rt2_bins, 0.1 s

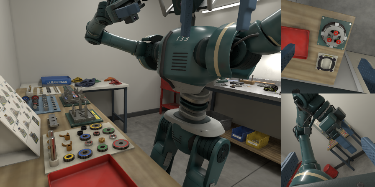R 307 120 522, -22 98 3, 82 20 -54, 110. L 289 300 433, 0 0 -100, 0 100 0, 110. Base. Camera 564 515 379, -50 -83 -23, -86 51 3

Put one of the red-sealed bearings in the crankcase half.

0 146 125 127 128 171 109 0 128 128 128 128 128 128 0 128 128 128
